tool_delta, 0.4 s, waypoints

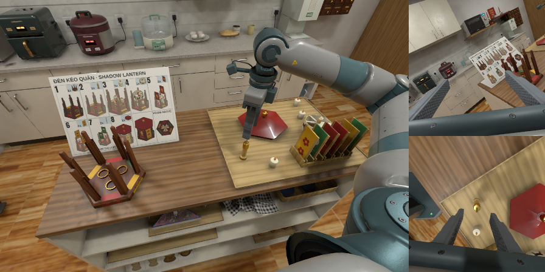R 152 419 459, 0 100 0, 47 0 88, 60. L -611 289 64, 24 7 97, 92 32 -25, 128. Base. Head -28 45. Camera 581, 0 70 71, 100 0 0

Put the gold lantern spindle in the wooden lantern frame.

R501500520500500500478 L500500500 B500500500
